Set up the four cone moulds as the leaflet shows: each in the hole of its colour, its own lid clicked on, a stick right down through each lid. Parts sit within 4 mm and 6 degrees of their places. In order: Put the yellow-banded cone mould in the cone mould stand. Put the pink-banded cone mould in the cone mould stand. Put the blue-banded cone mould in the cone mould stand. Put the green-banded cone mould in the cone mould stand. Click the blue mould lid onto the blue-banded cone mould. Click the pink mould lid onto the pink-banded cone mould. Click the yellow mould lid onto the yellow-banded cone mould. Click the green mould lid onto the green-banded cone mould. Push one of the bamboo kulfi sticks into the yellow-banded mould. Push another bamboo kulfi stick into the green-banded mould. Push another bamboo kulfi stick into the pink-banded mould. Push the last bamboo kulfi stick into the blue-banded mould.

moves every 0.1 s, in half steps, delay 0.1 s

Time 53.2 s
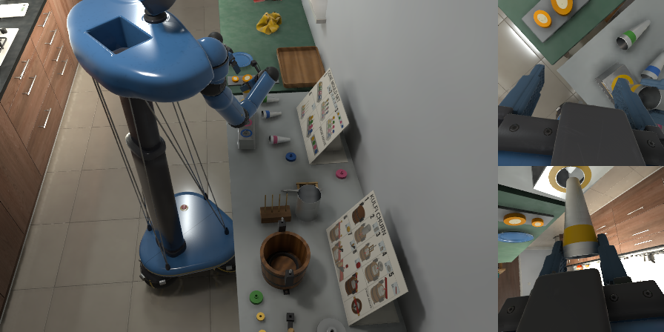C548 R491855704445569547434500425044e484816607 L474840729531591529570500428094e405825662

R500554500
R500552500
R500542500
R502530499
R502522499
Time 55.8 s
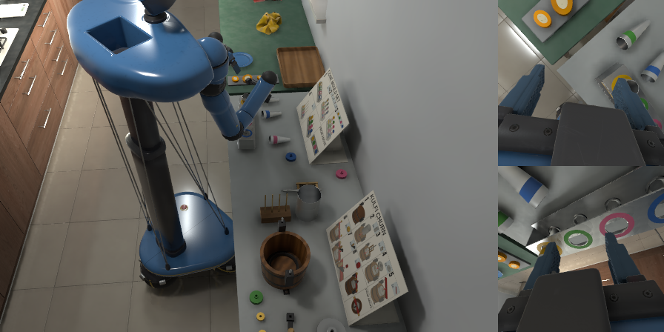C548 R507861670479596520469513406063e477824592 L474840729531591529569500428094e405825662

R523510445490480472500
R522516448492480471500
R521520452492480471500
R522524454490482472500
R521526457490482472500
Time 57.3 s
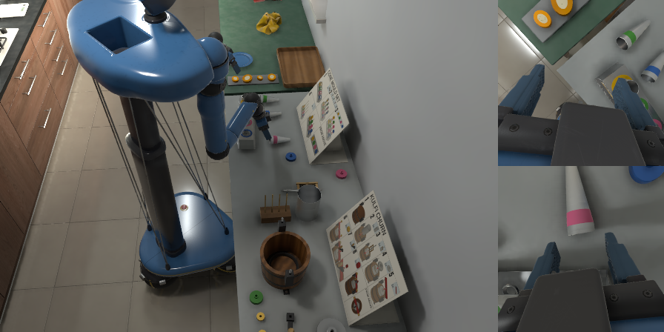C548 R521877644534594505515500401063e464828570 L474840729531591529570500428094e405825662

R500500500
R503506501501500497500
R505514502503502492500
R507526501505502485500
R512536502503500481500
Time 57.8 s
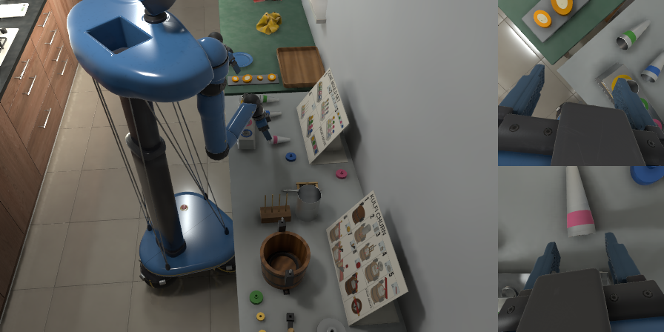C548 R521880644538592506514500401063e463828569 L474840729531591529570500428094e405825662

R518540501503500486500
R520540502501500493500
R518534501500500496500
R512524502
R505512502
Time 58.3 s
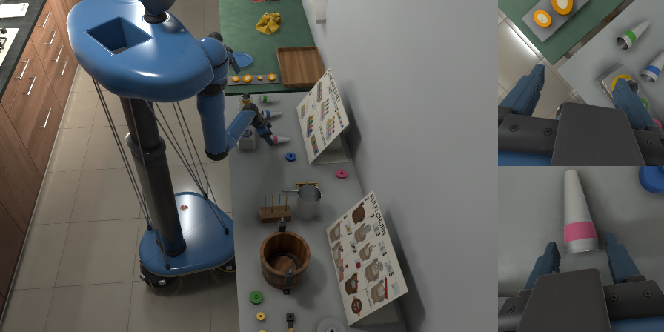C548 R526890644546588507514500401063e463828570 L474840729531591529570500428094e405825662

R503502501
hold
R500498500500500500468
hold
R500500500
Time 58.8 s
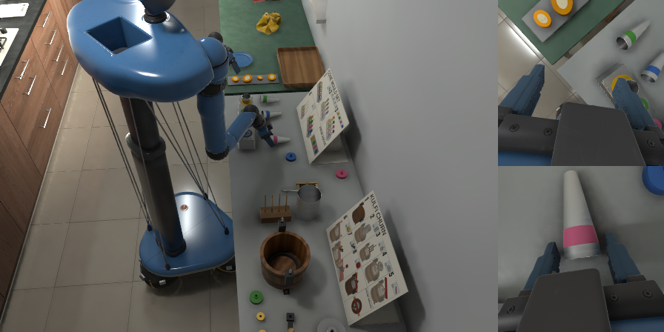C548 R527891645547588507514500401063e464828570 L474840729531591529570500428094e405825662

hold
hold
hold
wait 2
R499488498
R498474501501502502500
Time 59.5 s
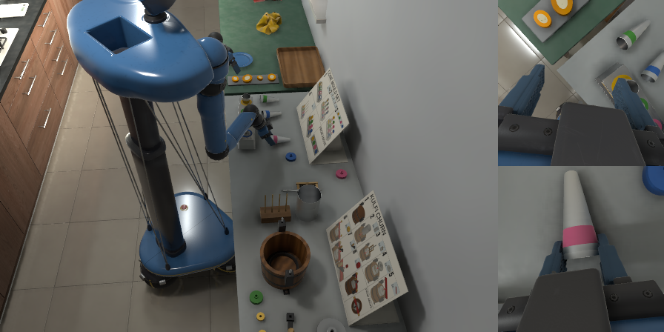C548 R527891645547588507514500401044e463828570 L474840729531591529570500428094e405825662

R495458504504506509500
R489448505507510517500
R485448506509514522500
R482454510511516526500
R482458510512518528500
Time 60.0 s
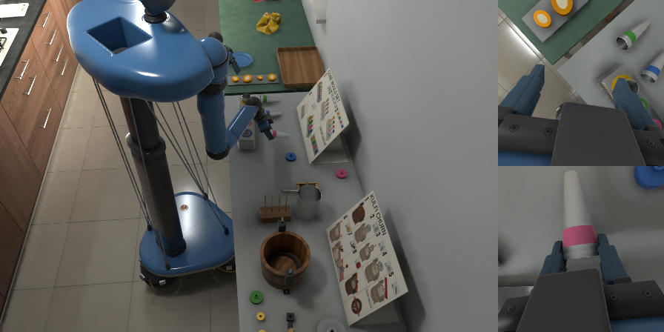C548 R524879646535593509505508400044e465828571 L474840729531591529570500428094e405825662

R482458508512520528500
R482456508512518528500
R480456510512518528500
R480456510512518528500
R482456510512518528500
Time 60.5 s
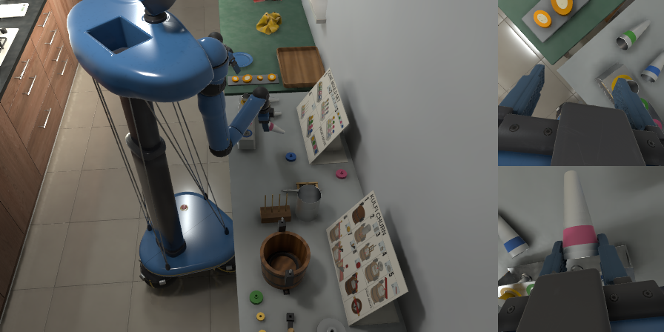C548 R518867648511598516483518403044e468828576 L474840729531591529570500428094e405825662

R482458510512518528500
R482456510512518528500
R482454510512518530500
R482454510512520530500
R479456513512520528500
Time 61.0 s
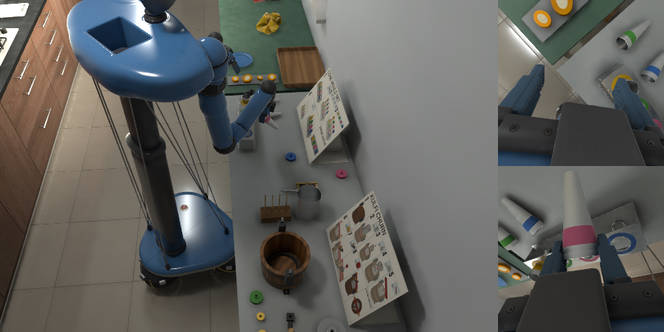C548 R514854651489595528461522410044e472827579 L474840729531591529570500428094e405825662

R478460514512518528500
R472468516512518528500
R465478521512518528500
R461488525514518529500
R459494526514518529500
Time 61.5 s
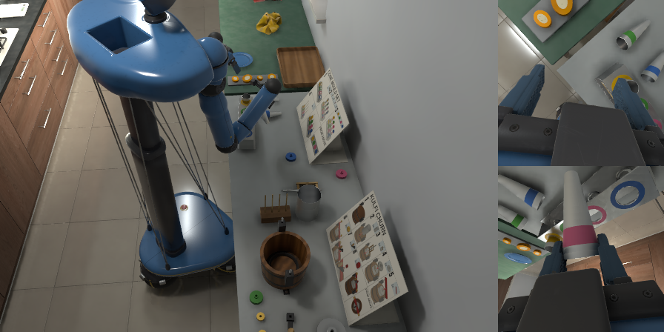C548 R506846656471586542441518422044e472827578 L474840729531591529570500428094e405825662

R461494525512518528500
R464494522512518528500
R465496521513518527500
R468498522513518527500
R475510517511518526500
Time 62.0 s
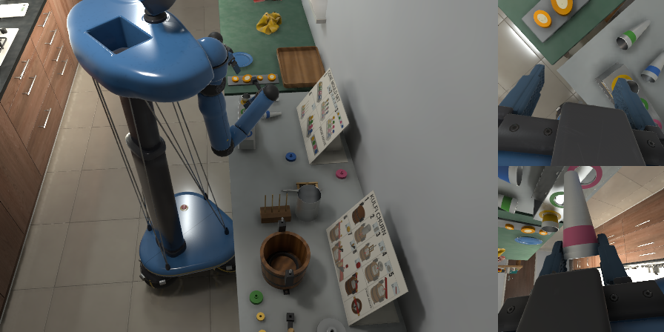C548 R495844663458570558424508435044e467828573 L474840729531591529570500428094e405825662

R483522511509516522500
R492524506509510516500
R496520502506506508500
R500512500502504504500
R500504500
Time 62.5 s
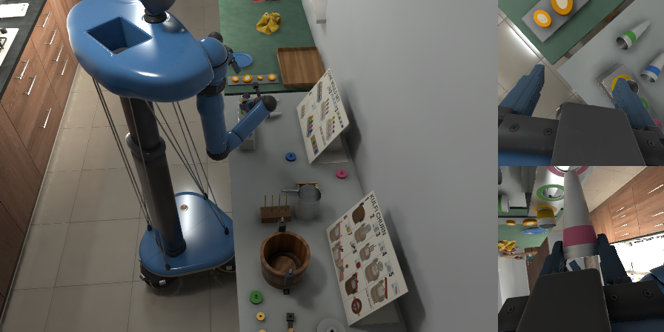C548 R492850665455559567417500444044e464828569 L474840729531591529570500428094e405825662

hold
hold
R500508500
R498520501
R498536501
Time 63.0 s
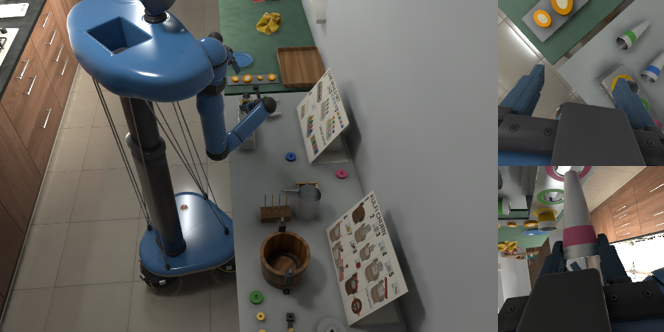C548 R492852665455559567417500444044e463828569 L474840729531591529570500428094e405825662

R499548498
R499554498
R500552500500500500500
R500542500
R500530500
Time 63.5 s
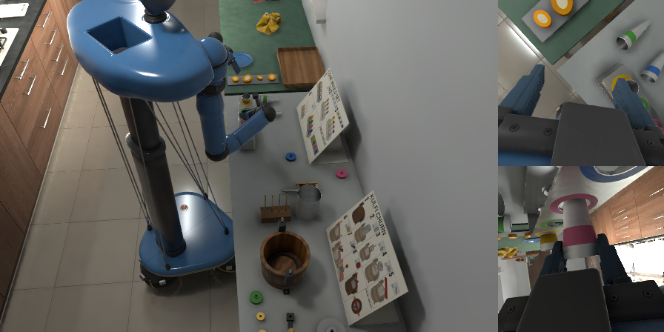C548 R492866665455559567417500444044e463828569 L474840729531591529570500428094e405825662

R499522498
R499518498500500500514
hold
R500502500
hold
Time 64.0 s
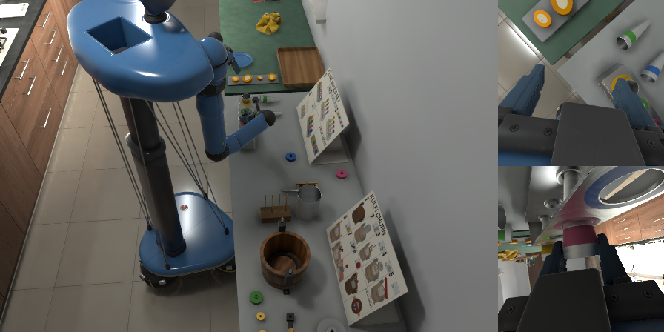C548 R492870665455559567417500444057e463828569 L474840729531591529570500428094e405825662

hold
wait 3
R503488497
R508472492499498498505
R511454491498496494500
R517442493496492491500
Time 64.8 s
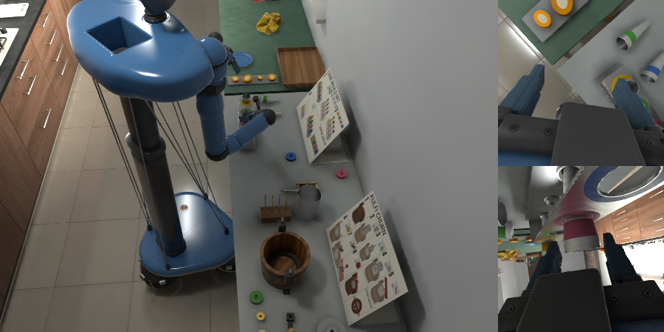C548 R493865664455560566418501443058e463828569 L474840729531591529570500428094e405825662

R516456508495484483500
R516480524493476477500
R515490531490474476500
R515492531489476474500
R514494529491476473500
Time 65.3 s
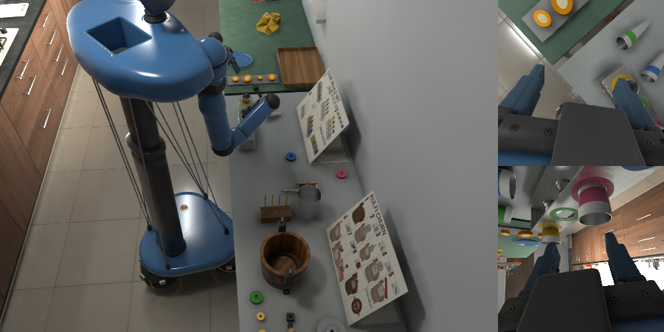C548 R497857669456572553431511429063e472827579 L474840729531591529570500428094e405825662

R514494529492474475500
R516494528492474475500
R517496530491476473500
R517500530491476473500
R517504530489476474500
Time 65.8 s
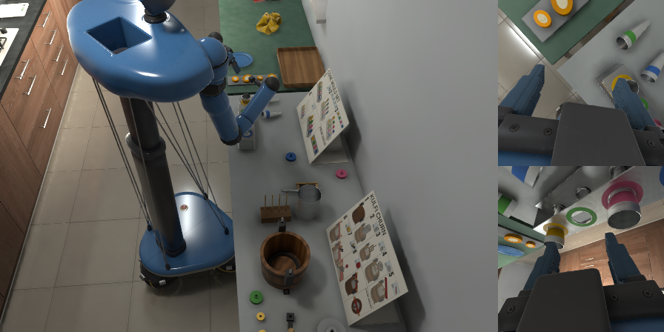C548 R502856677465586537454518413063e479823592 L474840729531591530570500428094e405825662

R518508527491476473500
R514512524491474473500
R513518521491476473500
R514522518491476473500
R513526516491476473500
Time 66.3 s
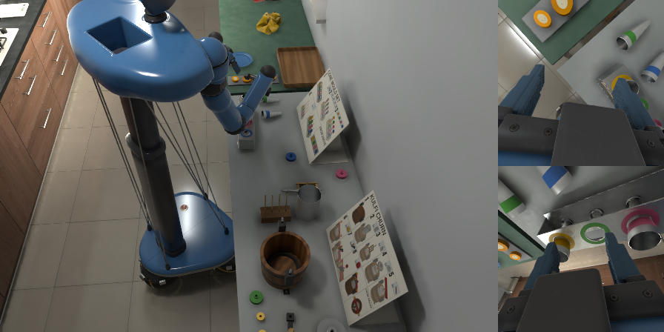C548 R506860684481596522480518404063e480819602 L474840729531591529570500428094e405825662

R513526516492476475500
R512526514492476475500
R513526516491476473500
R512526514491474473500
R513526516491476473500
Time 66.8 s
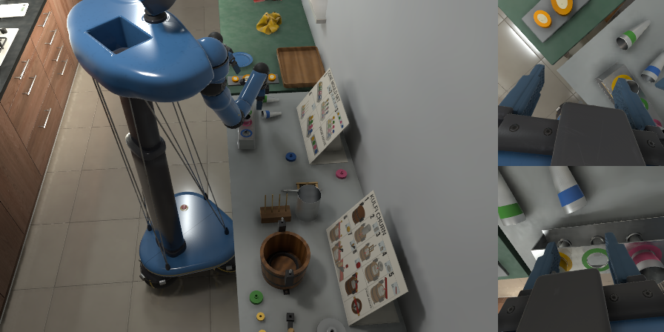C548 R510868688501599511508510401063e479817609 L474840729531591529570500428094e405825662

R514530514492478475500
R513532510493480479500
R510528504496486484500
R505520502498492490500
R502510499
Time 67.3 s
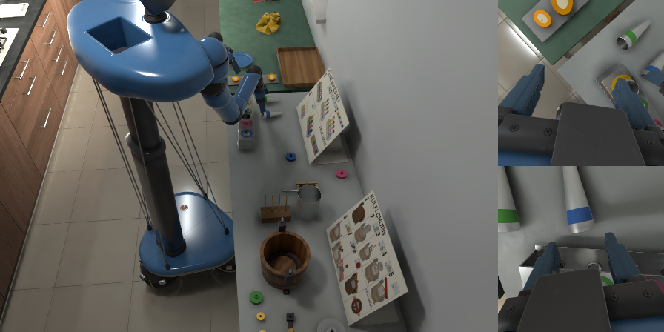C548 R513876691519598506527500404063e477816612 L474840729531591529570500428094e405825662

R500502500500498500500
hold
hold
R502508499500500496500
R504516498502500490500
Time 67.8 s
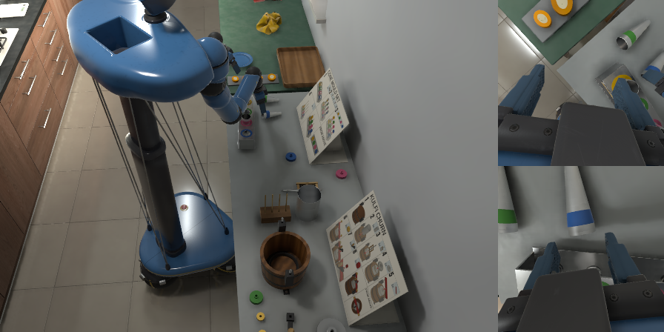C548 R514877691520598506528500404063e477816612 L474840729531591529570500428094e405825662

R504526500505500485500
R507536501508500482500
R510544502505500485500
R512544504503500492500
R513536505
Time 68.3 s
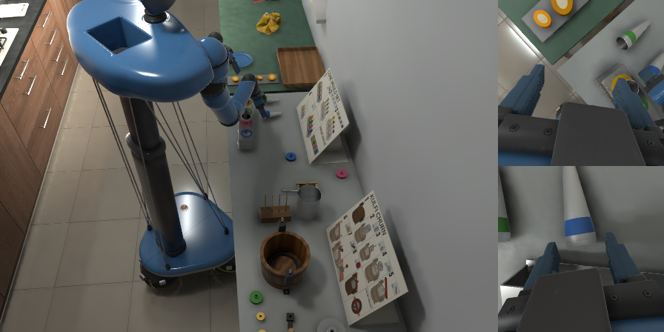C548 R516886691532594509528500404063e475817611 L474840729531591529570500428094e405825662

R510526502
R504512500500500500500
hold
hold
R500500500500500500468
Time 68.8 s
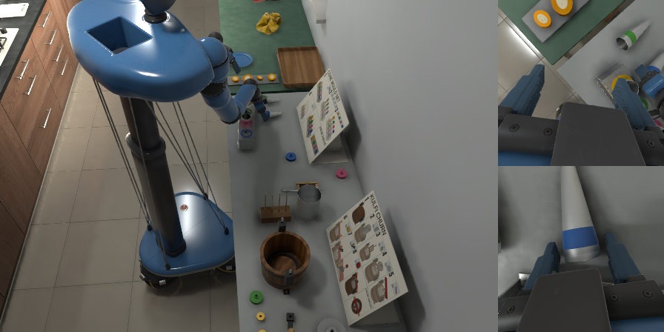C548 R518891692533594510528500404063e476816612 L474840729531591529570500428094e405825662

R500500500
hold
hold
hold
hold
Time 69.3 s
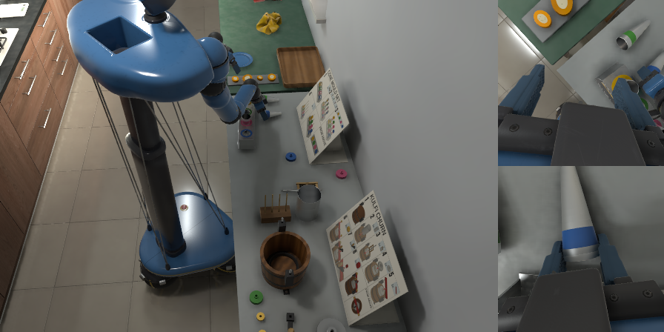C548 R518891692533594510528500404044e476816612 L474840729531591529570500428094e405825662

hold
hold
R500486500
R499472498501502502500
R494454492504506509500
R491444484505512517500
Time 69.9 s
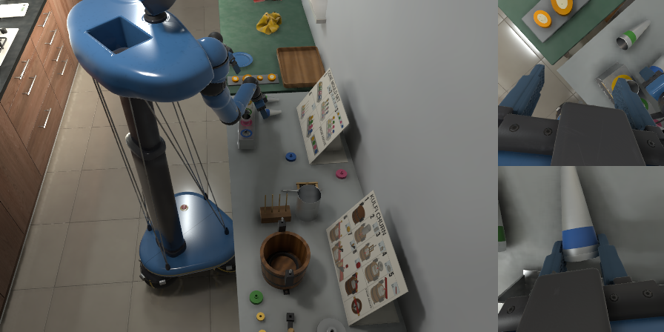C548 R517885691530595510526502403044e476817610 L474840729531591529570500428094e405825662

R486444478507516523500
R486448476509520527500
R483450475510522528500
R483450475510522530500
R483452475510520530500
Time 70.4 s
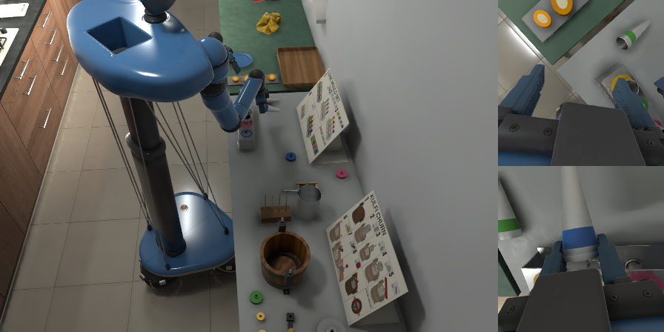C548 R513871685508598516506516401044e477820602 L474840729531591529569500428094e405825662

R484450476508520529500
R484450476508520529500
R484448476510520530500
R484448476510522530500
R484448476510522530500
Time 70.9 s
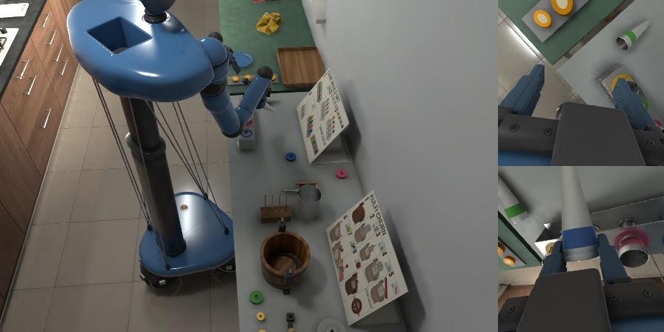C548 R508857678485595526481523405044e479822596 L474840729531591529569500428094e405825662

R484452472510520528500
R482460468508520529500
R479468465510520530500
R479478461510520530500
R477486455510520528500
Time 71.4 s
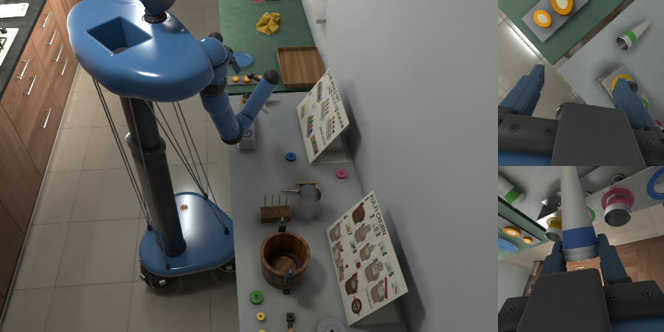C548 R503846669466585540456523414044e477825586 L474840729531591529569500428094e405825662

R476492452510520528500
R477494451510520530500
R479494455510520530500
R480496456510520528500
R480496456510520528500
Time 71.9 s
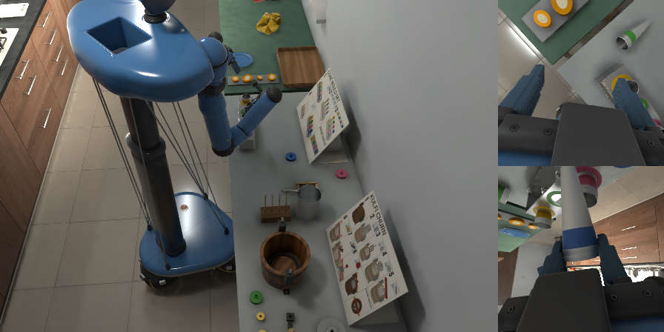C548 R497845656454569556434516426044e467828572 L474840729531591529569500428094e405825662

R481494458510520528500
R481496460510520528500
R484508468509520527500
R487520475508518525500
R494526485507512517500
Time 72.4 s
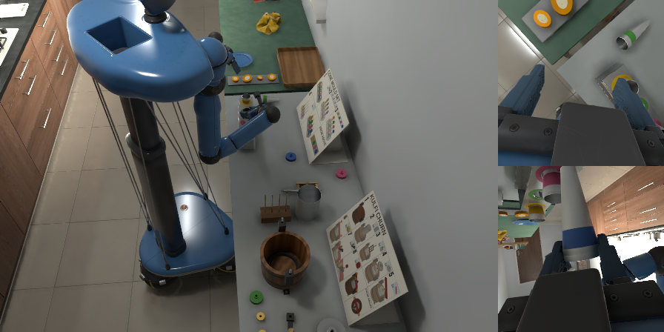C548 R492846646451550571419503442044e454828563 L474840729531591529569500428094e405825663

R498524494504506509500
R500516500
hold
hold
hold
R497508499
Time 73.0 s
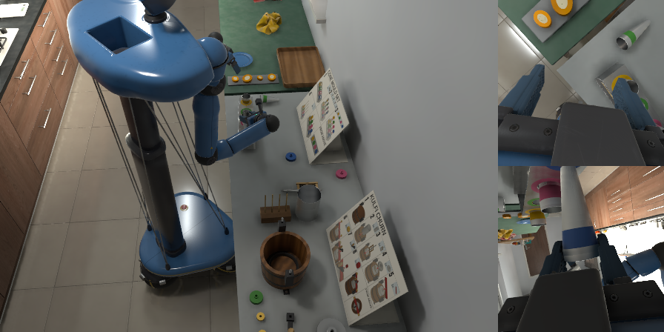C548 R492850646451547573417500444044e453828562 L474840729531591529570500428094e405825662

R497520499
R500536500
R500550500
R500554500500502500500
R500552500
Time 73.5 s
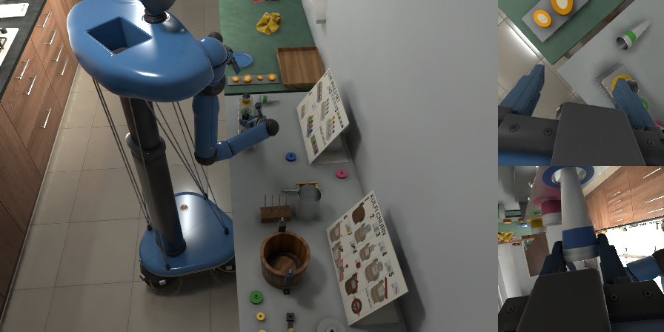C548 R492859646450547573417500444044e452828562 L474840729531591529570500428094e405825662

R499542498
R499530498
R500522500
R500518500500500500514
R500510500
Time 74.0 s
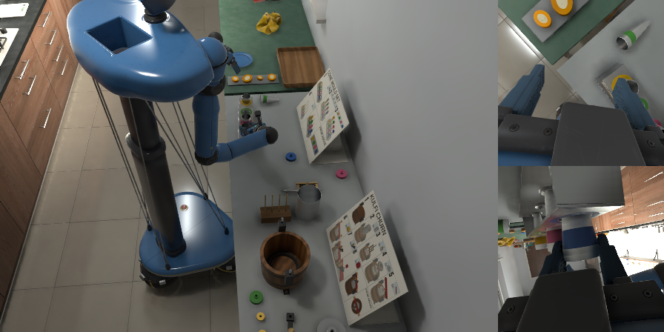C548 R492868646451547573417500444044e453828562 L474840729531591529570500428094e405825662

hold
hold
hold
hold
R502488495 L511500500500504500469
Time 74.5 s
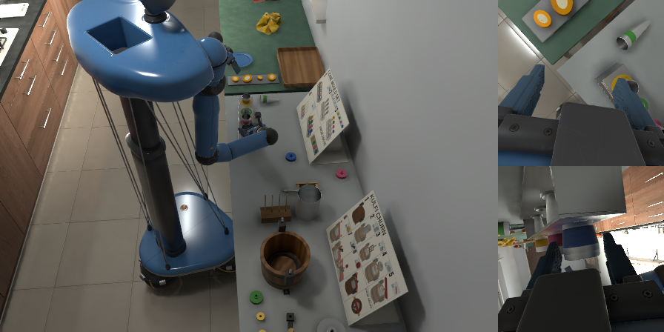C548 R492869646451547573417500444058e453828562 L474840729531591529570500428094e405825662

R507474491 L525500498499508503500
R510450487 L546500496498514505500
R509428485 L565500495496520506500
R504420494 L582500494497526508500
R498422505 L586504494497528508500
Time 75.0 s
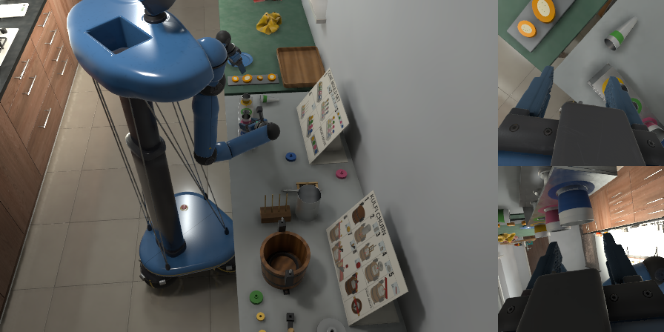C548 R494854643451547574417500445058e452827562 L488840727530593523557501418063e415821668

R493446514 L578522494497530508500
R490474517 L562546494495532509500
R489492511 L546568496495532509500
R495498504 L533582497496532510500
L528588495497532508500
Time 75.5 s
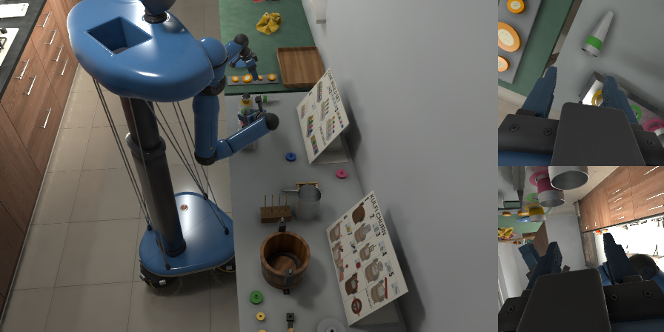C548 R492847646451547573417500444058e452828562 L505855726526596510530502405063e426814674

L526588496497530508500
L523582497497526508500
L519570499498520505500
L513550499499514503500
L506528498
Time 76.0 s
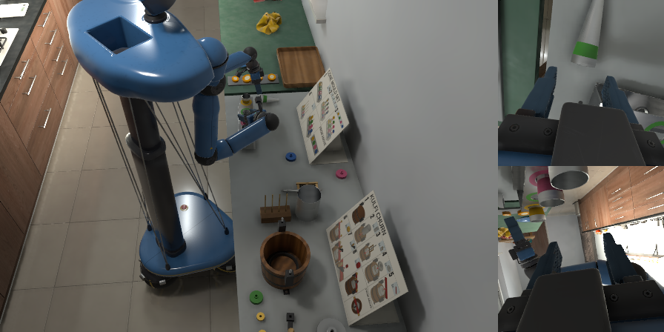C548 R492847646451547573417500444058e452828562 L511875725521598502508500400063e434809678

R499498498 L500512500500502500500
hold
hold
hold
L502508499501500497500
L504516498501502491500
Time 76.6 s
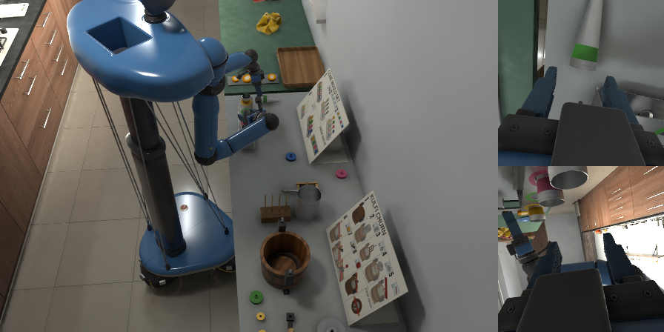C548 R492847645451547573417500444058e452828562 L511877725521598502507500400063e434808678

L505528496500504485500
L507538495501504482500
L512544497501502487500
L515544500501502491500
L513534501
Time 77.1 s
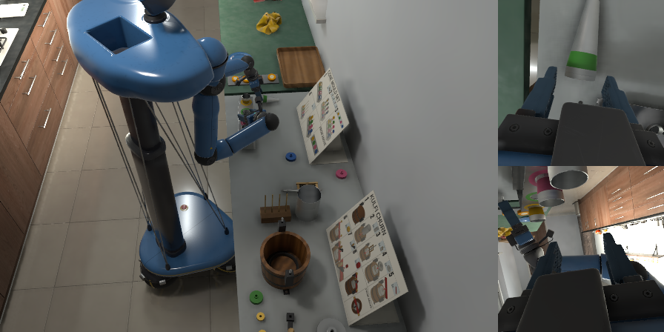C548 R492847645451547573417500444058e452828562 L513887724533594501505500400063e433809678

L509524501
L504512500
L502502499
hold
L497500499500500500468
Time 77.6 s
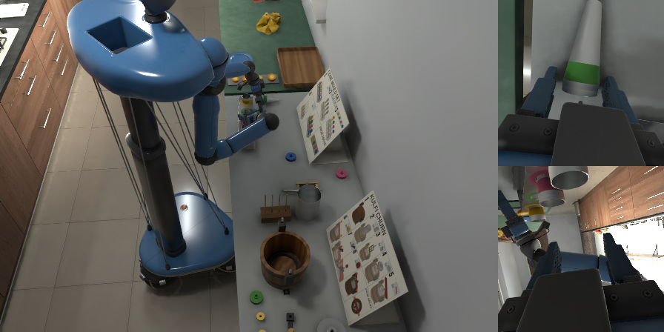C548 R492847645451547573417500444058e452828562 L515891725534594501504500400063e435807680

hold
L500500500
hold
hold
hold
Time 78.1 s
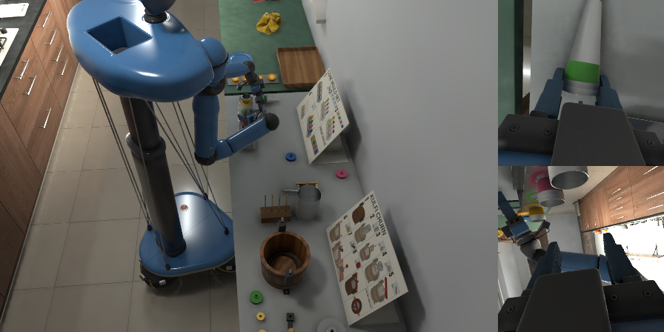C548 R492847645451547573417500444058e452828562 L515891724534594501504500400044e435807680

hold
hold
L500486500
L500472500498498501500
L498460494492490501500
L495452489486484502500
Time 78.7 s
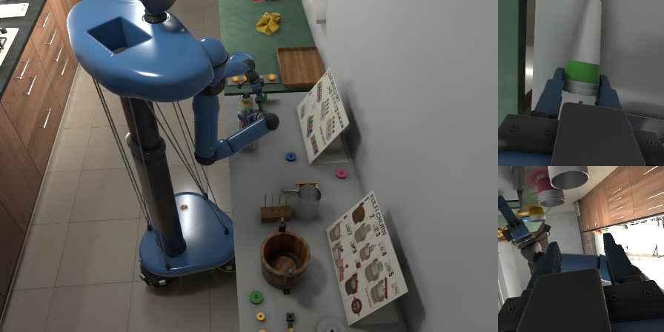C548 R492847645451547573417500444058e452828562 L515886724533594500508497400044e433809679

L492454486481478501500
L493462483477474501500
L493466483475472502500
L494466485475472502500
L494468485477472501500
